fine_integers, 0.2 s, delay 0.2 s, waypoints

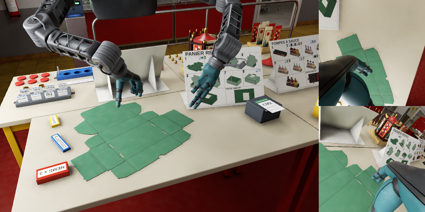R 530 -114 1019, 4 -4 -100, -61 79 -6, 96, tips 15 -12 123, 24 105 124, 6 106 125, -10 40 66. L 637 121 1025, 43 -79 -44, 58 -13 81, 96, tips 15 12 123, 24 -105 124, 6 -106 125, -10 -40 66. Base. Camera 1353 -245 1474, -82 25 -51, 31 95 -3
52984,-11375,101888,-10057,29553,-840,9600,1502,-1229,12299,2371,10538,12435,609,10630,12534,-1020,4020,6644,63696,12067,102520,17962,9292,209,9600,1504,1226,12300,2394,-10542,12434,594,-10617,12531,-972,-4007,6639,0,0,0

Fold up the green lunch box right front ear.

53007,-11359,100337,-9963,29623,-839,9600,1492,-1200,12307,2312,10562,12425,593,10631,12533,-1021,4020,6634,63711,12068,100947,17919,9345,118,9600,1503,1198,12309,2262,-10565,12424,547,-10619,12530,-970,-4008,6630,-1,0,0
